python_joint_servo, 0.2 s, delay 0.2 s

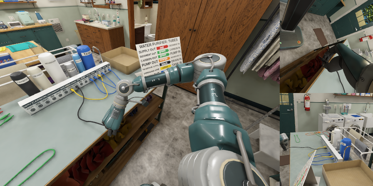R joints 102 60 -114 119 -54 53 85, 392 -95 899, 22 18 -96, -64 77 0, 8, tips 15 35 124, 24 59 125, 7 58 125, -10 42 56, -22 41 52. Torso joints 645. Base. Head -36 43. Camera 120 -53 1372, 59 -43 -68, -59 -81 0
arm.servo_j([1.777, 1.045, -1.997, 2.078, -0.938, 0.933, 1.491])
arm.gripper.move(0.008)
arm.move_thumb(0.015, 0.035, 0.124)
arm.move_index(0.024, 0.059, 0.125)
arm.move_middle(0.007, 0.058, 0.125)
arm.move_ring(-0.010, 0.042, 0.056)
arm.move_little(-0.022, 0.041, 0.052)
torso.move(0.645)
base.move(0.000, 0.000, 0.000)
head.move(-0.627, 0.749)

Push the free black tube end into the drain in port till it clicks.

arm.servo_j([1.795, 0.893, -1.941, 1.851, -0.811, 1.389, 1.137])
arm.gripper.move(0.000)
arm.move_thumb(0.017, 0.054, 0.116)
arm.move_index(0.022, 0.050, 0.122)
arm.move_middle(0.006, 0.048, 0.121)
arm.move_ring(-0.010, 0.043, 0.056)
arm.move_little(-0.022, 0.042, 0.051)
torso.move(0.648)
head.move(-0.626, 0.749)
